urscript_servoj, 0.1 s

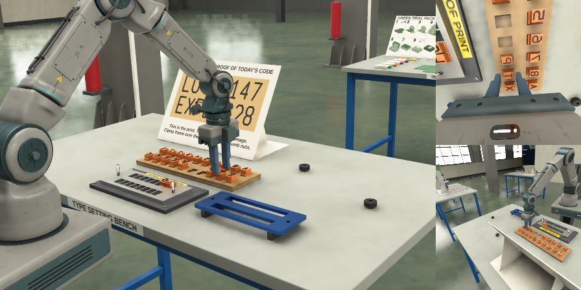R joints 5 40 -15 97 14 44 75, 578 -153 49, 0 -1 -100, 98 -20 0, 33. Torso joints 540. Base. Camera -609 -857 535, 82 49 -29, 50 -86 -5
servoj([0.0921, 0.7049, -0.2668, 1.6923, 0.2378, 0.7721, 1.3050])
rq_move(179)
set_torso([0.540])
set_base([0.000, 0.000, 0.0000])

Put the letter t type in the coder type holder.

servoj([0.0958, 0.7239, -0.2614, 1.6951, 0.2438, 0.7504, 1.3007])
